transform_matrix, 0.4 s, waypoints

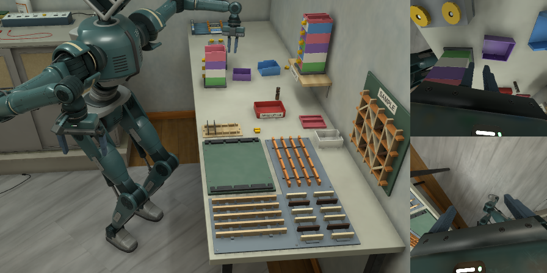R 343 -488 246, 1 0 -100, -90 -43 -1, 110. L 289 592 145, 9 -28 -96, 95 30 0, 21. Base. Camera 1127 -1093 960, -42 69 -59, 86 51 -1
right matrix: 0.428 -0.904 0.005 0.343 -0.904 -0.428 0.004 -0.488 -0.002 -0.007 -1.000 0.246; gripper: 0.110
left matrix: -0.289 0.954 0.086 0.289 0.911 0.301 -0.282 0.592 -0.295 -0.003 -0.955 0.145; gripper: 0.021
base: 0.000 0.000 0.000

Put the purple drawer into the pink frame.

right matrix: 0.428 -0.904 0.005 0.343 -0.904 -0.428 0.004 -0.488 -0.001 -0.006 -1.000 0.246
left matrix: -0.403 0.902 0.155 0.293 0.848 0.431 -0.308 0.604 -0.345 0.007 -0.939 0.079; gripper: 0.019
